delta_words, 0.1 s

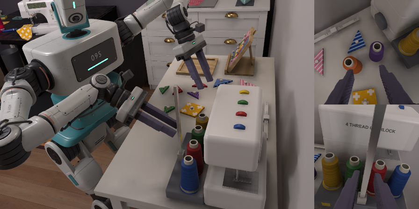R -9 536 650, 82 50 -28, -32 0 -95, 30. L 120 525 887, 32 91 -27, -64 0 -77, 53. Base. Camera 703, -6 56 82, 99 11 0

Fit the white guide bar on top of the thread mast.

R left 19 up 5 near 2 tipleft 1 L right 32 down 13 near 5 ccw 3 close 19 B500500500
